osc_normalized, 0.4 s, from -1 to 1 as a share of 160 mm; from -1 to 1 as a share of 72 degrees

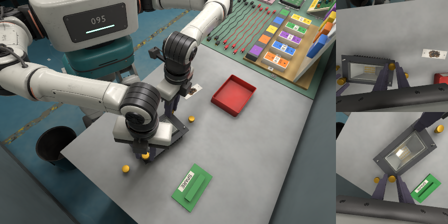R 579 -61 74, 0 0 -100, 63 78 0, 30. L 482 90 74, 0 0 -100, -40 91 0, 21. Base. Camera 763 -142 613, -43 34 -84, 53 85 7

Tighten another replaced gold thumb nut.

[0.000, 0.001, 0.002, -0.004, 0.001, 0.683, 1.00, 0.001, 0.000, -0.002, -0.002, -0.003, -0.684, 0.51, 0.000, 0.000, 0.000]
